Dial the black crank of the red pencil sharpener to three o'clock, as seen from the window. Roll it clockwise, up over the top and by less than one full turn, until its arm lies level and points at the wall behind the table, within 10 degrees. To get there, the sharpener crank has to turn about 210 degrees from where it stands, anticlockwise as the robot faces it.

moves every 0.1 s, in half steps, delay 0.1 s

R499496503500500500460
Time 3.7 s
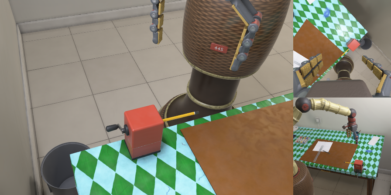C545 R527573352500600500408500540132e565461440

R489506506499506498460
R472522511497514497460
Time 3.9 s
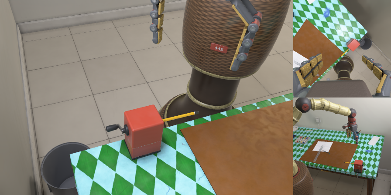C545 R527573352500600500409500541132e565461440

R451542518495524497500
R433556522494532496500
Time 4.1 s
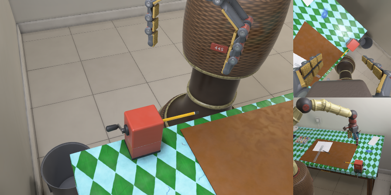C545 R523576353501600499412502547130e564462440

R426564524494536494460
R424564525492538494460
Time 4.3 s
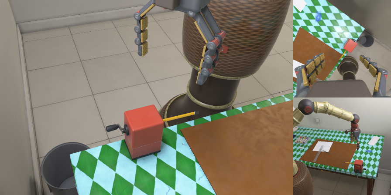C545 R516583355503600497418504557116e560465439

R425564527492538496460
R425564527492538496460
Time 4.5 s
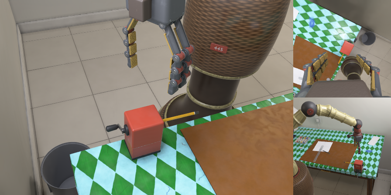C545 R507591357505600494427508568098e554468439

R426564524492538496460
R425564522492538496466
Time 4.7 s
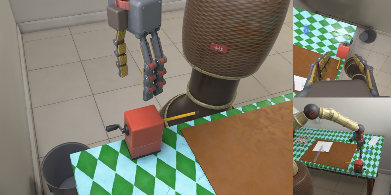C545 R499598359506599491438511578079e549471438

R432560522494534496500
R442552521494530496500
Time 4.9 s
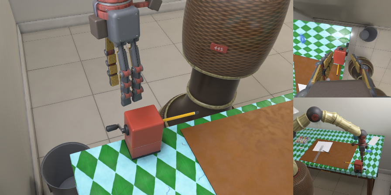C545 R491605362506599488449514585061e543475438

R454538515495524497500
R470526510497516499500
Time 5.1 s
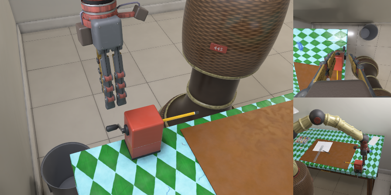C545 R485611363507599485459516590050e538479438

R483512507498510501500
R492504502
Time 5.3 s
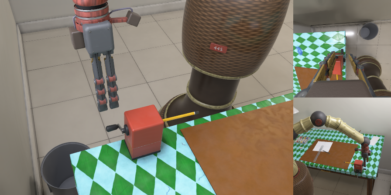C545 R482613364507598484464517592050e535482438

hold
hold
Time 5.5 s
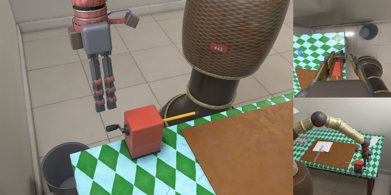C545 R481614364507598484465518592050e534482438

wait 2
R503496503
R505494503
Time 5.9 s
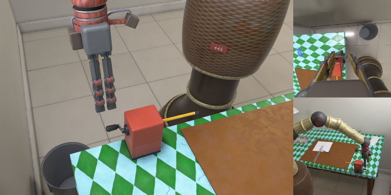C545 R481614364506598484464517592050e534482438

R505492503500502500500
hold
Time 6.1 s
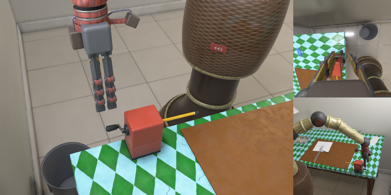C545 R482614365506598484464517592050e535482438

hold
hold
R503520497500500500482
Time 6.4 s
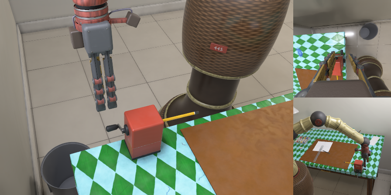C545 R482613365506598484465517592050e535482438

R508544491
R511568488
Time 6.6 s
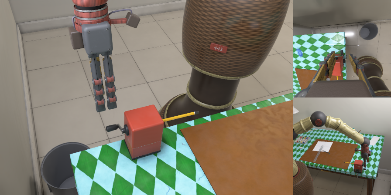C545 R482615364506598484465517592050e534482437

R510576484
R510582486
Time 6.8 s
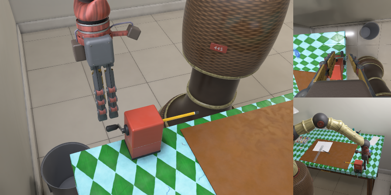C545 R483622363507599484465517592050e533487435

R508578487
R506556492
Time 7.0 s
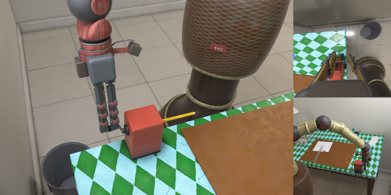C545 R483631361507599484465517592039e531493431

R503532497
R502510499
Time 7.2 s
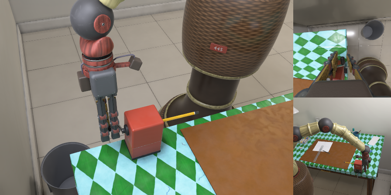C545 R484639360507599484465517592032e530498429

hold
hold
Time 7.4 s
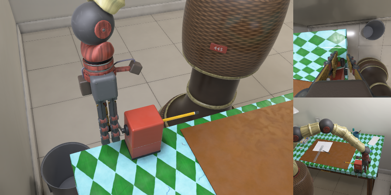C545 R484640360507599484465517592032e530499428

R503496501500500500468
hold
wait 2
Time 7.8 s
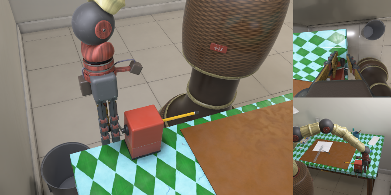C545 R484640360507598484465517592032e530499428

hold
hold
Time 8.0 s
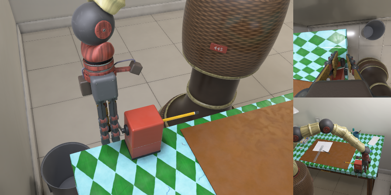C545 R484640359507598484465517592026e530499428

hold
hold
